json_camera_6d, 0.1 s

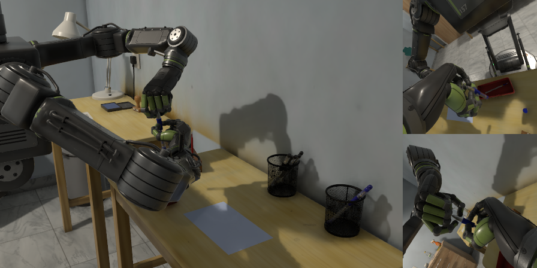R -117 -26 1185, -75 -35 57, 66 -32 68, 2, tips 19 33 107, 20 55 108, 6 45 63, -10 43 56, -22 42 51. L -116 -42 1165, 6 95 31, 62 -28 74, 6, tips 18 -30 107, 19 -58 108, 6 -45 63, -10 -42 56, -22 -42 51. Base. Camera 564, -2 -94 -33
{"right": {"position": [-0.117, -0.026, 1.185], "rotation": [0.054, -0.879, -0.474, 0.663, -0.323, 0.676], "gripper": 0.002, "thumb": [0.019, 0.033, 0.107], "index": [0.020, 0.055, 0.108], "middle": [0.006, 0.045, 0.063], "ring": [-0.010, 0.043, 0.056], "little": [-0.022, 0.042, 0.051]}, "left": {"position": [-0.116, -0.042, 1.165], "rotation": [-0.786, -0.151, 0.600, 0.616, -0.279, 0.737], "gripper": 0.006, "thumb": [0.018, -0.030, 0.107], "index": [0.019, -0.058, 0.108], "middle": [0.006, -0.045, 0.063], "ring": [-0.010, -0.042, 0.056], "little": [-0.022, -0.042, 0.051]}, "base": [0.000, 0.000, 0.000]}

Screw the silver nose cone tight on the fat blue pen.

{"right": {"position": [-0.117, -0.026, 1.187], "rotation": [0.073, -0.868, -0.492, 0.806, -0.239, 0.541], "gripper": 0.000, "thumb": [0.020, 0.041, 0.103], "index": [0.021, 0.046, 0.103], "middle": [0.006, 0.045, 0.063], "ring": [-0.010, 0.043, 0.056], "little": [-0.021, 0.042, 0.051]}, "left": {"position": [-0.114, -0.045, 1.167], "rotation": [-0.971, -0.028, 0.238, 0.235, -0.311, 0.921], "gripper": 0.017, "thumb": [0.017, -0.023, 0.107], "index": [0.018, -0.068, 0.108], "middle": [0.006, -0.044, 0.069], "ring": [-0.010, -0.041, 0.060], "little": [-0.022, -0.041, 0.054]}, "base": [0.000, 0.000, 0.000]}
